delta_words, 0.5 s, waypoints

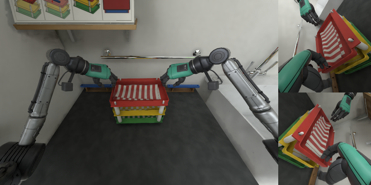R 160 302 384, 0 92 40, -99 -5 13, 35, tips 15 22 124, 24 72 126, 6 71 125, -10 41 66, -22 39 59. L -163 303 382, -4 92 38, -97 5 -22, 35, tips 15 -22 124, 23 -72 125, 6 -72 125, -10 -41 65, -22 -39 59. Base. Head 0 33. Camera 512, 0 68 73, 100 0 0

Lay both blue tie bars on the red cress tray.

R right 75 down 4 away 38 tipnear 5 cw 32 tipleft 9 open 1t500500500i500500500m500500500r500500499l500500500 L left 67 down 5 away 47 tipnear 5 ccw 30 tipright 9 open 1t500500500i500500500m500500500r500500500l500500500 B500500500
